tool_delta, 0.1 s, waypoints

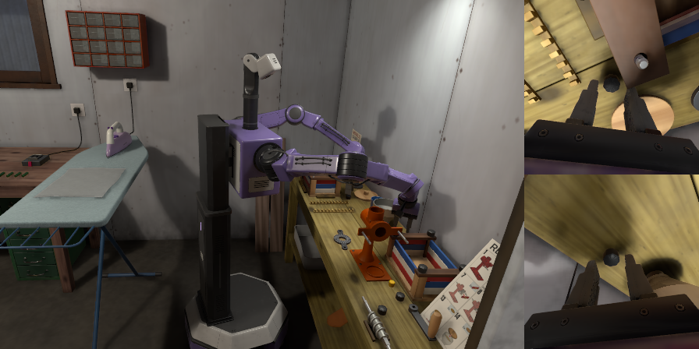R 595 710 1229, 10 98 19, -90 0 45, 38. L 465 712 1585, 0 100 0, 49 0 87, 38. Base. Camera 760, 1 38 93, 100 -4 0

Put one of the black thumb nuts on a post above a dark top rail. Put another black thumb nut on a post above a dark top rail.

R500500527500500498500 L500500527500500499500 B500500500
